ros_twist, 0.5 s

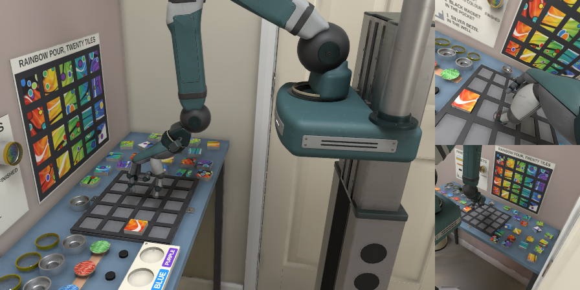R 478 63 72, 8 26 -96, 96 -26 0, 32, tips 15 14 124, 15 79 126, 6 43 74. Base. Camera 227 899 593, 7 -91 -41, -100 -9 2

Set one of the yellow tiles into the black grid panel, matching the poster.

twist: {linear: {x: -0.008, y: -0.285, z: 0.015}, angular: {x: 0.12, y: -0.05, z: -0.83}}
gripper: {position: 0.032}
thumb: {thumb_x: 0.000, thumb_y: 0.000, thumb_z: 0.000}
index: {index_x: 0.000, index_y: 0.000, index_z: 0.000}
middle: {middle_x: 0.000, middle_y: 0.000, middle_z: 0.002}
cmd_vel: {linear: {x: 0.000, y: 0.000}, angular: {z: 0.000}}
